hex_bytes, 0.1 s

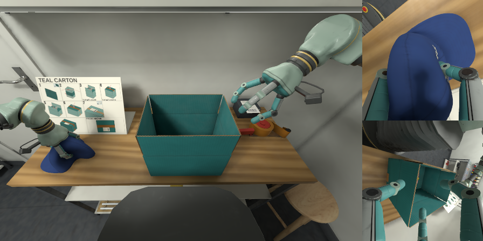R 190 251 300, -66 73 -18, -75 -60 30, 82, tips 0 -49 146, 43 24 146, -43 25 146. L -512 521 329, 0 100 0, -100 0 0, 48, tips 0 39 146, 25 -15 146, -24 -15 145. Base. Head 0 45. Camera 1367, 0 71 71, 100 0 0

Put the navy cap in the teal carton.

7877A380274B83691665F8007F1800800800800800800800800800800800800800A9580080C803800800800800800800800800800800800
